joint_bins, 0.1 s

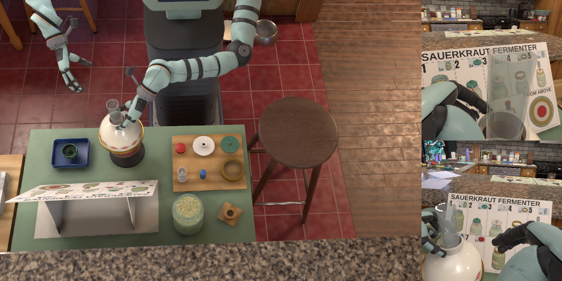R joints 55 124 -64 132 116 -13 50, 408 -334 324, 18 64 -75, 96 -27 1, 81, tips 12 -10 103, 17 89 104, 3 89 105. L joints 75 5 -56 74 48 -61 113, 530 -234 250, -3 -72 -69, -100 3 1, 33, tips 12 -8 105, 13 -69 105, 5 -38 52. Torso joints 267. Base. Camera 1219 -41 1432, -45 7 -89, 8 100 4

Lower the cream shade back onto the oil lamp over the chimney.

128 128 128 128 128 128 128 255 128 128 128 128 128 128 128 128 128 128 128 128 128 128 128 128 57 127 138 131 127 117 132 128 128 128 128 128 128 128
